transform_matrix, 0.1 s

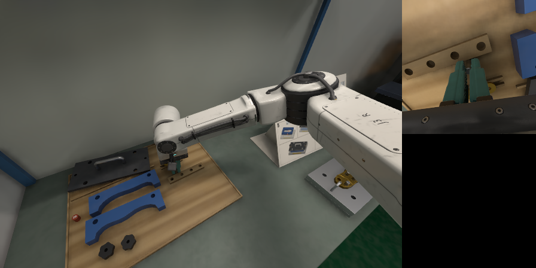R 862 20 37, 0 0 -100, 25 97 0, 10. Base. Head -35 42. Camera 511 147 539, 61 -42 -67, -57 -82 0
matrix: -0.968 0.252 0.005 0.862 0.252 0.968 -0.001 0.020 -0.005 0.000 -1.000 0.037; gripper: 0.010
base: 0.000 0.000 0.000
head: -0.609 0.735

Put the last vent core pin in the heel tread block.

matrix: -0.968 0.252 0.006 0.859 0.252 0.968 -0.001 0.018 -0.006 0.000 -1.000 0.053; gripper: 0.000
head: -0.607 0.735
